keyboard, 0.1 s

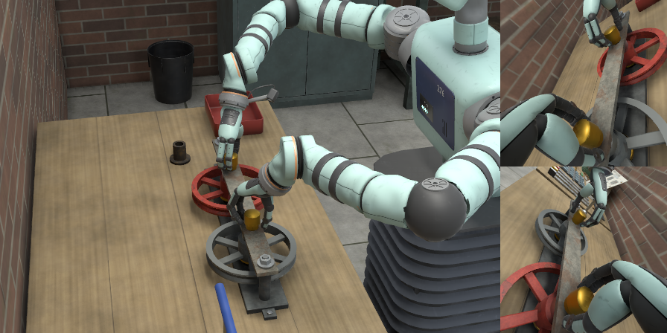R -39 856 1379, -1 100 2, -32 1 -95, 36, tips 13 15 105, 18 63 105, 4 64 105. L 8 857 1161, 1 100 0, 88 -1 -47, 36, tips 12 -15 104, 18 -63 105, 4 -63 106. Base. Camera 970, 0 53 85, 100 0 0

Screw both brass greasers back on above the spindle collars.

R> q11 x1 L> q11 x1
